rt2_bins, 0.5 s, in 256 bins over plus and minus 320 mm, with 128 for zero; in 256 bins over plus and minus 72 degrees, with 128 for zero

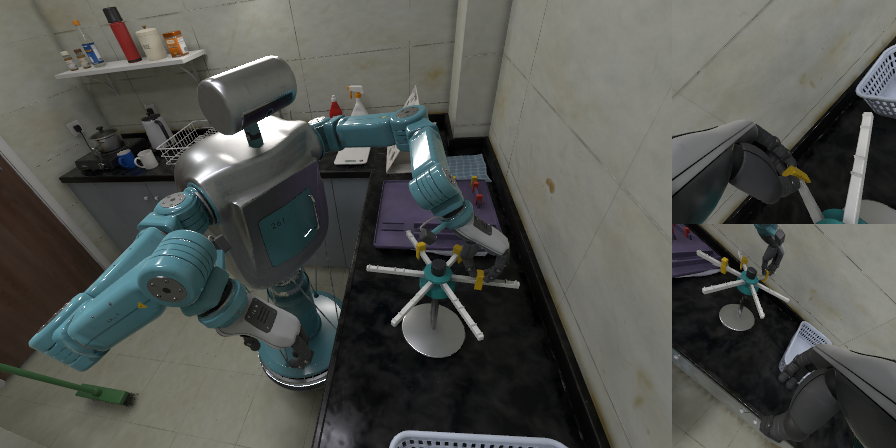R 489 -309 312, -24 -9 -97, 84 47 -26, 52, tips 15 14 124, 21 80 125, 4 80 125. L 668 83 242, 2 -1 -100, -92 -39 -1, 9, tips 15 -34 124, 24 -58 126, 6 -58 125. Base. Camera 782 -398 766, -58 53 -62, 75 65 -14

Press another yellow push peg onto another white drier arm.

0 128 128 128 128 128 128 117 128 128 128 128 128 128 128 128 128 128 128 132 128 128 128 212 128 133 129 128 125 128 128 125 128 128 128 128
